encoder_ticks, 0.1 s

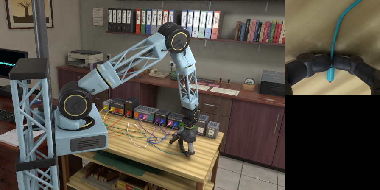R joints 4 54 14 107 -19 21 -69, 682 99 803, 0 8 -100, -3 100 8, 0, tips 0 -14 156, 30 118 163, 0 9 160, -30 115 165. Torso joints 585. Base. Camera -9 -986 1565, 33 89 -31, 94 -34 4
2097,2658,2210,3263,1828,2287,1258,0,0,-14,156,30,118,163,0,9,160,-30,115,165,585,0,0,2048

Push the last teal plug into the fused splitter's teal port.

2102,2649,2216,3267,1831,2294,1256,0,0,-11,156,30,110,169,0,3,157,-30,110,169,585,0,0,2048
